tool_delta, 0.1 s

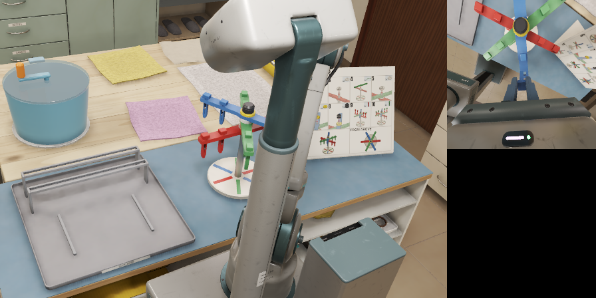R 253 729 1213, -1 100 0, 48 0 88, 17. Base. Camera 1901, 6 60 80, 99 -10 0

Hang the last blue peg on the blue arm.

R487507508500500500483 B500500500
